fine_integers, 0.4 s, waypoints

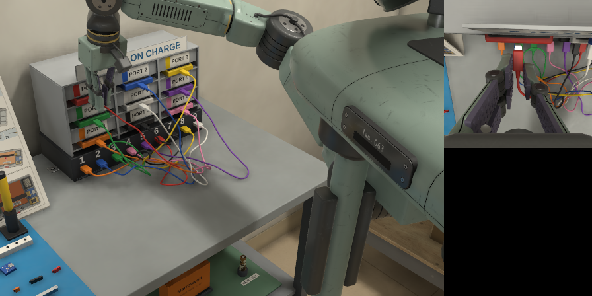R 693 372 208, 18 8 -98, 41 -91 0, 12. Base. Camera -392 490 737, 80 -29 -52, -33 -94 2
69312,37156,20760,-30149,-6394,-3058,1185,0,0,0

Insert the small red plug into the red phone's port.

70220,37506,20744,-30154,-6380,-3081,8,-23,-11,0
